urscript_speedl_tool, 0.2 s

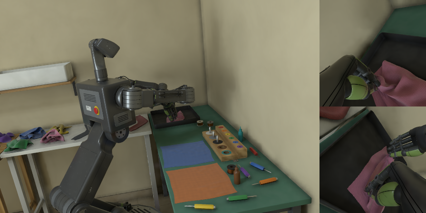R 5 632 1763, 27 96 0, -8 2 100, 0, tips 14 48 123, 22 51 126, 4 44 123, -13 47 122, -28 49 109. L 21 614 1924, 1 100 0, -37 1 -93, 0, tips 12 -45 124, 22 -50 125, 3 -51 127, -13 -47 122, -28 -48 110. Base. Camera 663, -4 29 96, 99 12 0

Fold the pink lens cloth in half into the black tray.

speedl(in_tool([0.011, -0.002, -0.020, 0.00, 0.00, 0.00]), a=5) # right
rq_move(255) # right
set_thumb([0.000, 0.000, 0.000]) # right
set_index([0.000, 0.000, 0.000]) # right
set_middle([0.000, 0.000, 0.000]) # right
set_ring([0.000, 0.000, 0.000]) # right
set_little([0.000, 0.000, 0.000]) # right
speedl(in_tool([0.000, 0.000, 0.000, 0.00, 0.00, 0.00]), a=5) # left
rq_move(255) # left
set_thumb([0.000, 0.000, 0.000]) # left
set_index([0.000, 0.000, 0.000]) # left
set_middle([0.000, 0.000, 0.000]) # left
set_ring([0.000, 0.000, 0.000]) # left
set_little([0.000, 0.000, 0.000]) # left
set_base([0.000, 0.000, 0.00])
